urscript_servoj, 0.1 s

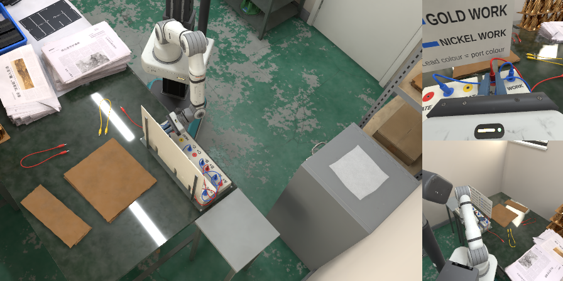R joints -38 47 121 -93 68 167, 549 116 112, 66 -66 -35, -71 -71 0, 11. Torso joints 480. Base. Camera 1517 449 1888, -50 -4 -87, -26 96 10
servoj([-0.6577, 0.8223, 2.1137, -1.6209, 1.1924, 2.9226])
rq_move(229)
set_torso([0.480])
set_base([0.000, 0.000, 0.0000])

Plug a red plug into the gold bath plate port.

servoj([-0.6558, 0.8439, 2.1044, -1.6254, 1.1846, 2.9325])
rq_move(255)
set_base([0.000, 0.000, 0.0001])
